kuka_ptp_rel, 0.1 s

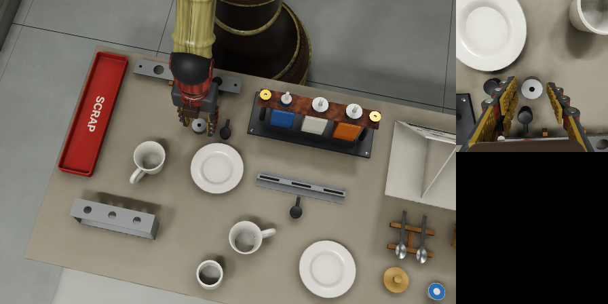R joints -23 33 32 83 0 31 1, 582 240 38, 0 0 -100, 38 -93 0, 48. Torso joints 255. Camera 965 582 1221, -29 -19 -94, -57 82 0

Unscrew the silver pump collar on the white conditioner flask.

PTP_REL {A1 0.03, A2 -1.42, A3 -0.36, A4 0.72, A5 -0.03, A6 0.96, A7 2.99}
